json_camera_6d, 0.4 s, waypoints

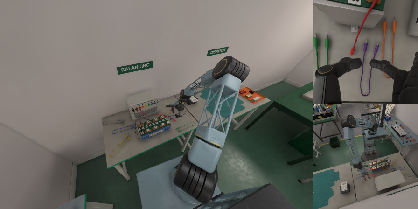R 194 106 1138, -25 72 64, -48 -67 56, 19, tips 0 -22 158, 30 125 157, 0 20 160, -30 124 157. Camera 953, 0 -71 -71
{"arm": {"position": [0.194, 0.106, 1.138], "rotation": [-0.840, 0.165, -0.516, -0.479, -0.672, 0.565], "gripper": 0.019, "thumb": [0.000, -0.022, 0.158], "index": [0.030, 0.125, 0.157], "middle": [0.000, 0.020, 0.160], "ring": [-0.030, 0.124, 0.157]}}

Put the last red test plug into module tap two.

{"arm": {"position": [0.201, 0.144, 1.111], "rotation": [-0.947, -0.189, -0.259, -0.031, -0.752, 0.659], "gripper": 0.019, "thumb": [0.000, -0.022, 0.158], "index": [0.030, 0.125, 0.157], "middle": [0.000, 0.020, 0.160], "ring": [-0.030, 0.125, 0.157]}}
